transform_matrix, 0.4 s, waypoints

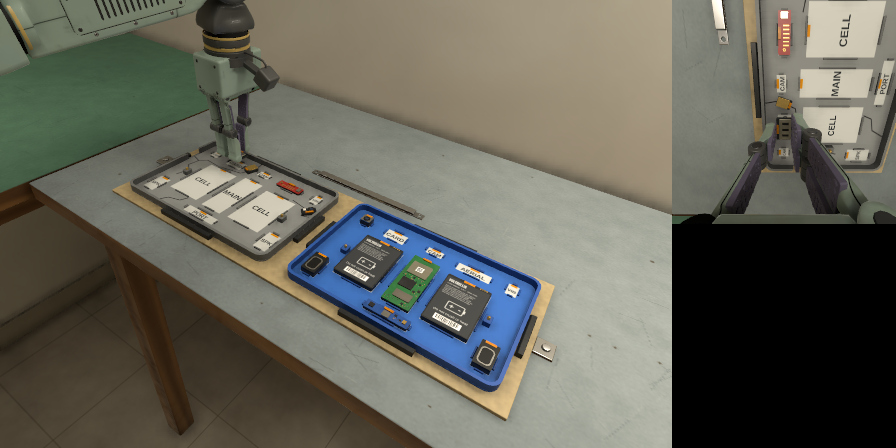R 783 92 41, 0 0 -100, -95 33 0, 18. Camera 219 -205 381, 77 16 -62, 26 -96 7
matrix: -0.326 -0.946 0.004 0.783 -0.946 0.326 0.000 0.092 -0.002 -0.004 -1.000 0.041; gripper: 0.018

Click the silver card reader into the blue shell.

matrix: -0.326 -0.945 0.003 0.733 -0.945 0.326 0.002 -0.054 -0.003 -0.002 -1.000 0.062; gripper: 0.000
